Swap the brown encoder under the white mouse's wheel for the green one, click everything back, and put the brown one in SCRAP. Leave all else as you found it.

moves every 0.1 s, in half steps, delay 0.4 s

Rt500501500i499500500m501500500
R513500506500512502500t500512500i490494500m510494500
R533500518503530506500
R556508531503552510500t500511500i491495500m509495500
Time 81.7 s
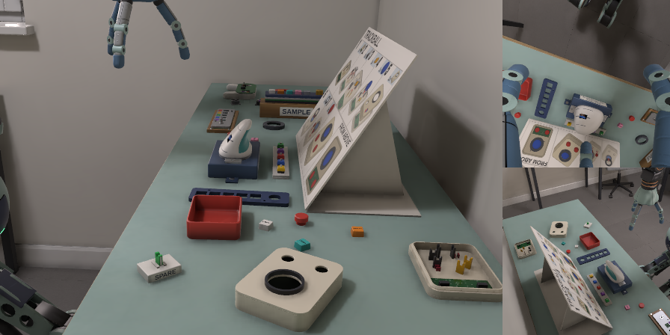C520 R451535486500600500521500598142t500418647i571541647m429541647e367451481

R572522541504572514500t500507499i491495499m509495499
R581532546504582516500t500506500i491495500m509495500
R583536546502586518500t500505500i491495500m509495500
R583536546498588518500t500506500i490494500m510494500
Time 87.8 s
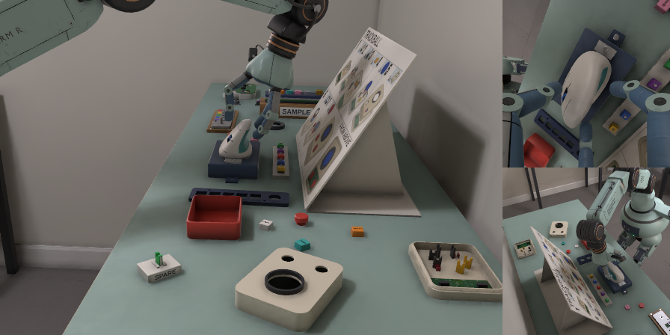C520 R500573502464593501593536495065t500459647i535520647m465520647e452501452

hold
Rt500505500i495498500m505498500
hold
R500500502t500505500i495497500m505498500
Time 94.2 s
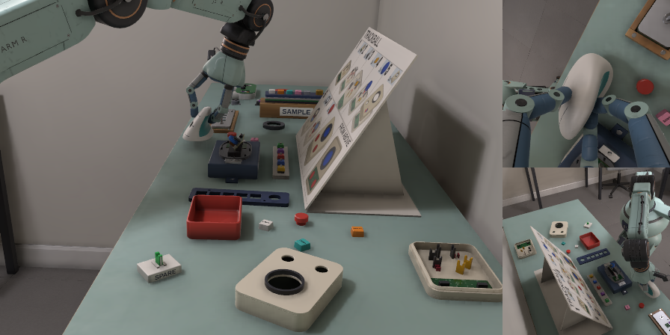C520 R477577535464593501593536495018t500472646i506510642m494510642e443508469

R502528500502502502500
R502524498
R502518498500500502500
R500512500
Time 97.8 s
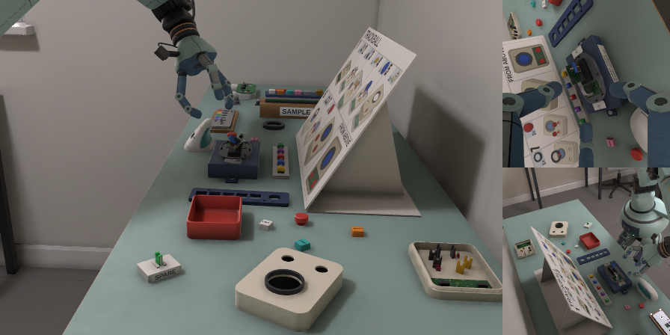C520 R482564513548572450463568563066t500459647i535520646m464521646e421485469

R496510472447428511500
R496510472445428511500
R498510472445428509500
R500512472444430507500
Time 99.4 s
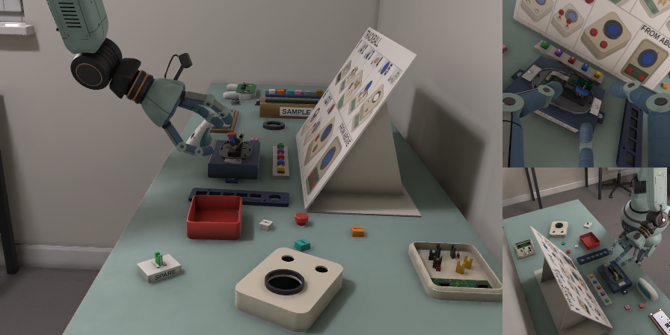C520 R484572494586551508505508400066t500459647i535520646m465521646e417466446

hold
Ri496498502m504498502
Ri496498501m504498501
Ri496498501m504497501
Ri495497501m505497501
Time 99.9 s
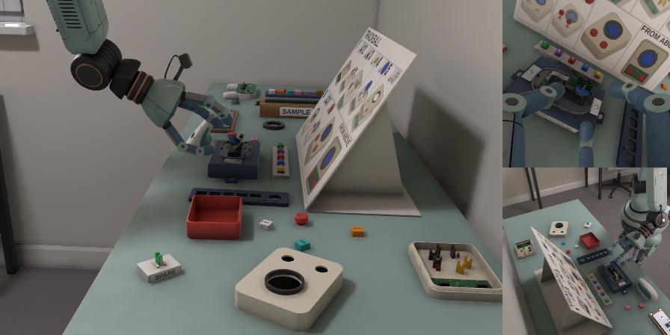C520 R484572494586551508504509400057t500465647i532519648m468519648e417466446

Ri495497500m505497500
Ri494496500m506496500
Ri493496499m507496499
Ri494496499m507496499
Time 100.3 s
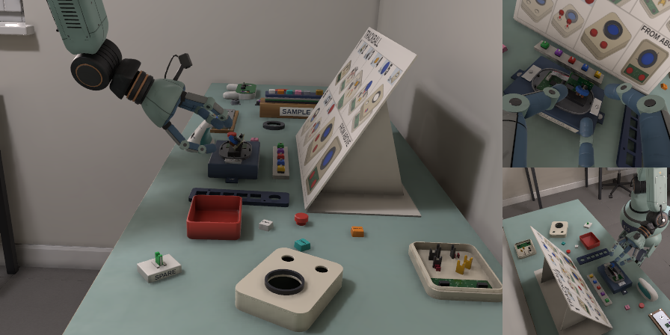C520 R484572494586551508504509400050t500466647i528517649m472517649e417466446

Ri493496499m507496499
Ri493496498m507496498
Ri493496498m507496498
hold
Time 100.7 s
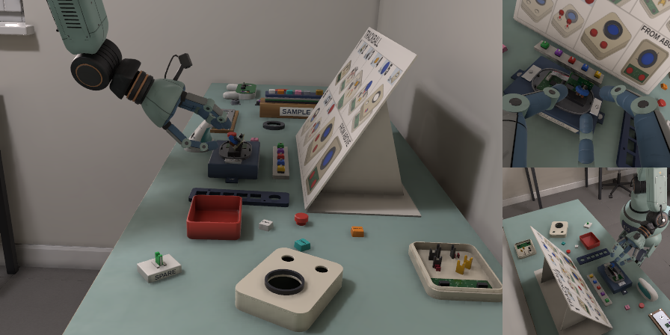C520 R484572494586551508504509400040t500466647i522513649m478512649e417466446

Ri497498499
hold
hold
hold
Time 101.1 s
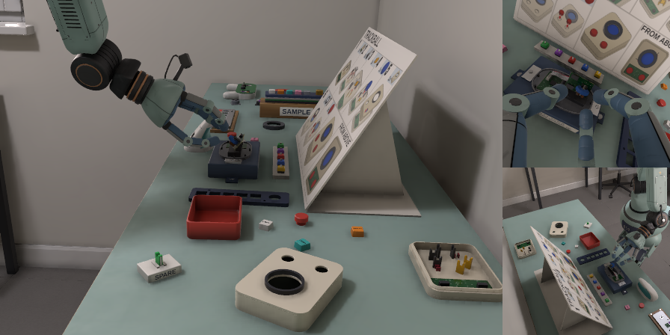C520 R484572494586551508504509400028t500466647i514508647m486508647e417466446

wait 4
R516510498
R530518498
R532520500500498500500
R522516499
R516512498
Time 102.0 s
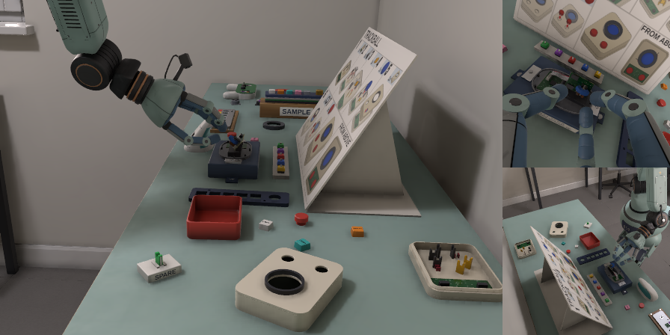C520 R486573493586551508504509400025t500466647i512507647m488507647e418467447

R512508498
R506506499
hold
hold
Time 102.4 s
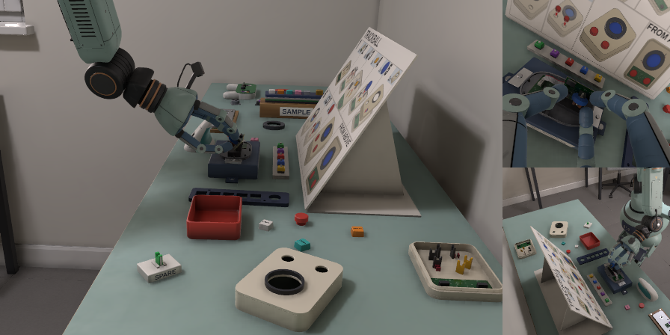C520 R491577493586551509505509400025t500466647i512507647m488507647e422470448

Rm498501501
Rt500506500i496498500m503498501
hold
Rt500506500i496498500m504498500
R502500502t500506500i495497500m505497500
Rt500503500i495497500m503498500
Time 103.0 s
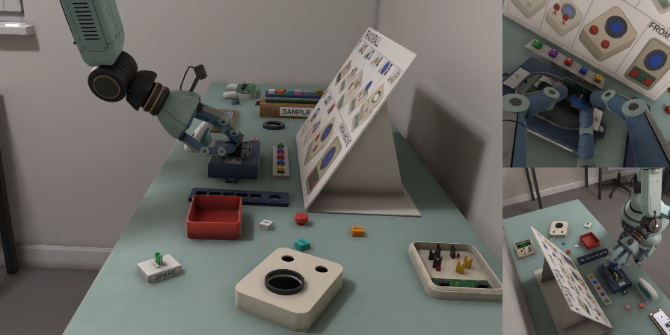C520 R492577493586551509505509400024t500466647i512507647m489506646e422470448

Ri497498500m501499500
Rt500506497i493496495m507495495
Rt500512495i487492490m514492490
Rt500516493i482490486m519489486
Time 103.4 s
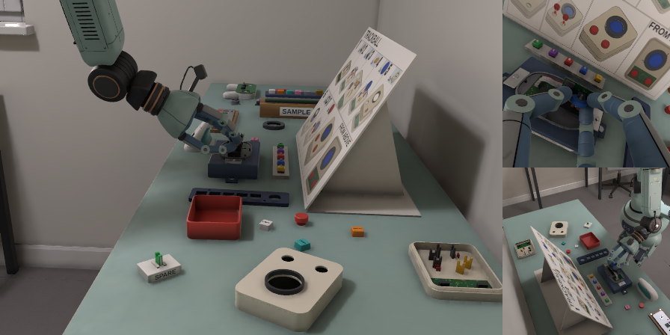C520 R492577493586551509505509400014t500473647i508505647m493505647e422470449

Rt500515494i484490488m517489488
hold
hold
Ri486489489
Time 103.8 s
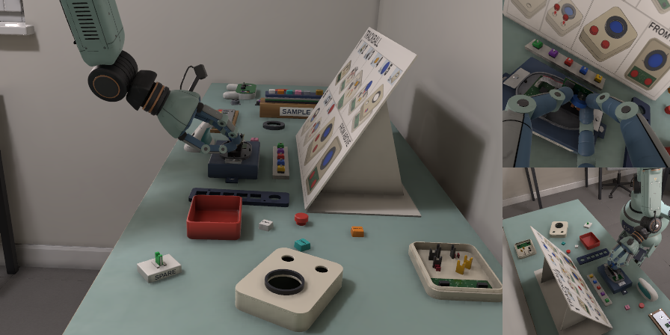C520 R492577493586551509505509400011t500474647i506504646m494505646e422470449

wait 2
R498498500m515488489
R496496501
R494494501
R492494501
R492494501
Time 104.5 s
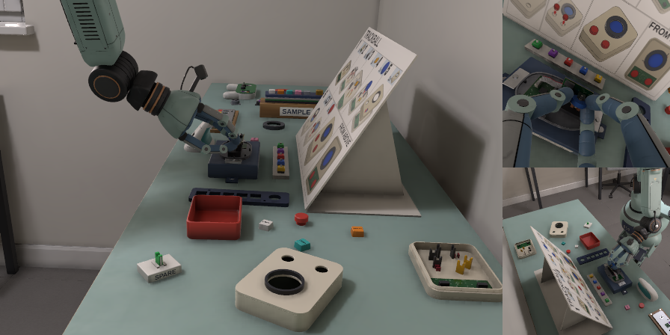C520 R492577493586551509505509400010t500474646i505504646m495505646e422470448

R490492501
Ri488489491m513487489
hold
hold
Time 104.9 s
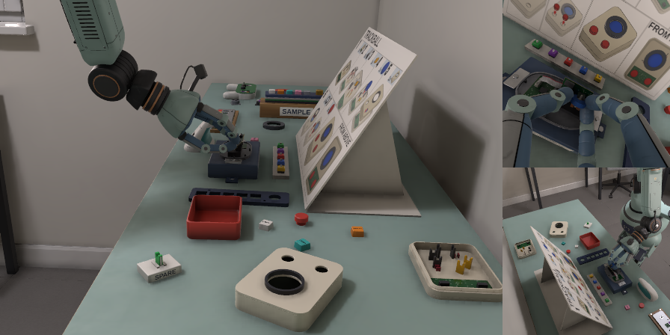C520 R491577493586551508505509400010t500473647i504504645m495504646e422469448

R498498500t500514495i491490493m511489491
R496496501i493491494m510489492
R490492501t500513495i494492495m509490493
R484490500502502502500t500513495i495492495m508490493
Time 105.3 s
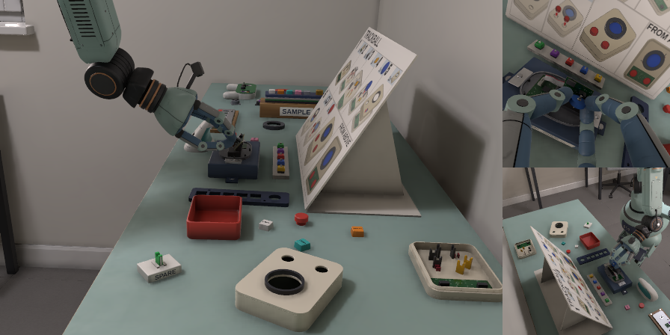C520 R490576493586551509505509400010t500473647i504504645m495504646e421469448

R476488499509518505500t500512495i495493496m507491494
R472490500517538508500i496493496
R472496502530558512500i496493497m506491495
R478504501536572515500t500512496
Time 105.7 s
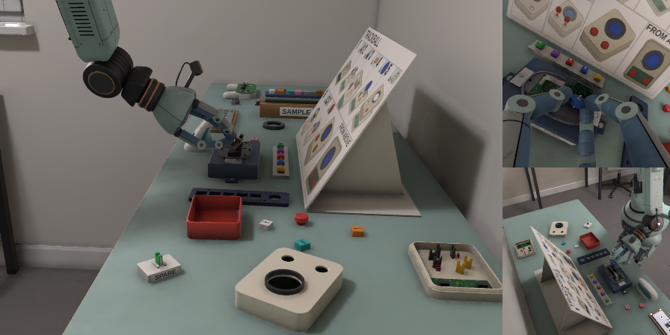C520 R489575493586551509505509401010t500472647i504503645m495503645e420468447

R482506498539576517500
R482506498540578515500i496494497m505491495
R481506496542580513500
R483506496540580513500i497494497
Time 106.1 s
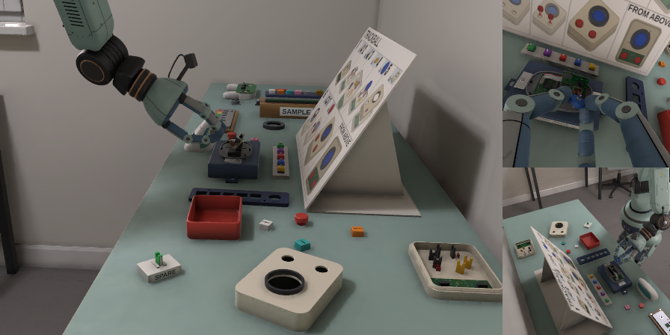C520 R483574493582557490471525407011t500472647i505503645m495503645e417468451

R485508496538578513500
R485508496538578513500
R485508494540580513500
R487508494538582513500
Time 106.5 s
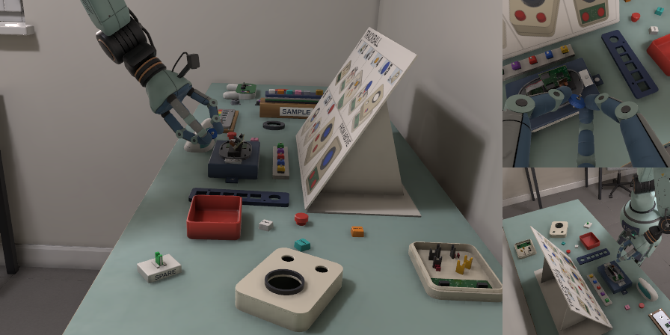C520 R479575491561572467424542451011t500471647i505503646m495503646e419471453

R487508494536580514500
R487510492536578515500
R487512492537580517500
R489516491535576518500
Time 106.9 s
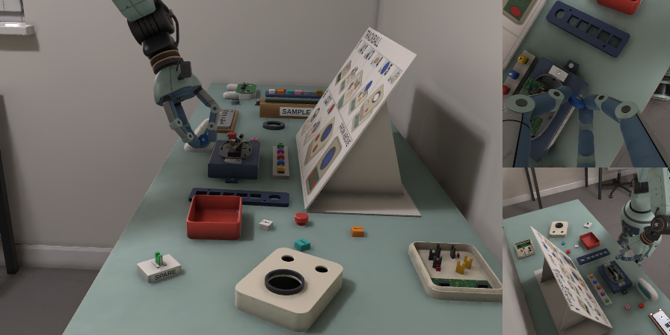C520 R474577490531587462409539515011t500471647i505503646m495503646e423472451

R489522493528560515500i498494498m504492496
R489528493519540510500
R492530497509520505500
R496526499
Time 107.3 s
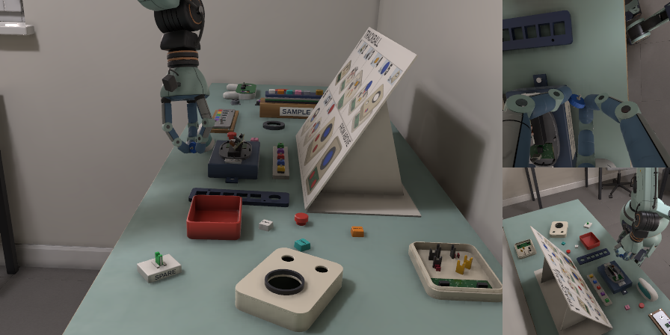C520 R471580489501598478433517573011t500471647i505503646m495503646e427471445

R498516500
R500506500
hold
hold
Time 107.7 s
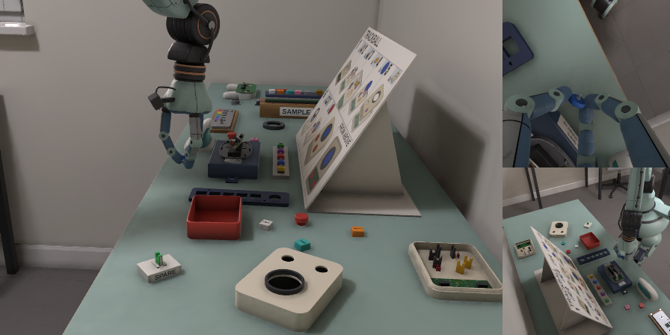C520 R469586489491599490454505589011t500471647i506503646m495503646e429471443

R500502500
R500504500
R500508500
R500508500
R500508500
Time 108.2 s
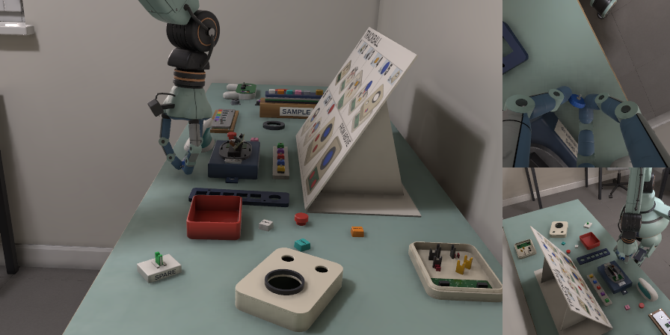C520 R468588489491599490454505588011t500471647i506503646m495503646e429472444

R500508500
R500508500
R500508500
R500500500
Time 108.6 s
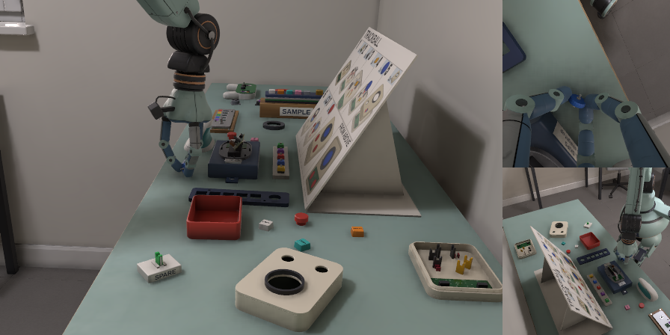C520 R468589489491599490453505588011t500471647i506503646m495503646e430472444

hold
hold
hold
hold
hold
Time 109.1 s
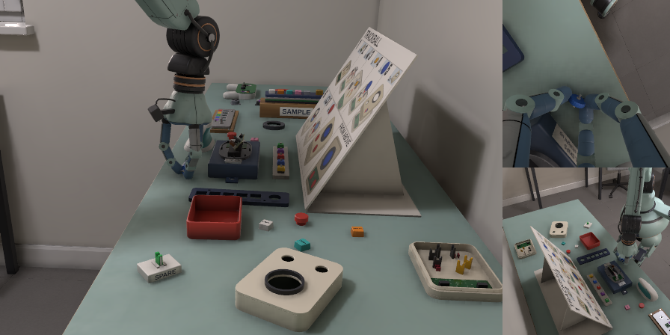C520 R468590489491599490453505588011t500471647i506503646m495503646e430473445

Rt500510496i497495497m503494497
Rt500504499i499498499m501498499
Rt500499500i501500500m499500500
Rt500497500i503502500m497502500
Rt500495500i505503500m495502500
Rt500485499i524514500m475514500
Rt500484499i524514501m469518500
Rt500490499m468519499
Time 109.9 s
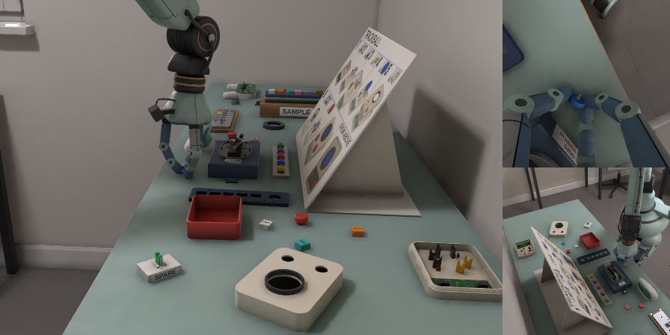C520 R468590489491599490453505588013t500470647i506503646m495503646e430472444

Rt500501500i510506500m473516499
Rt500507500m479512499
Rt500508500m485509501
Rm490506502
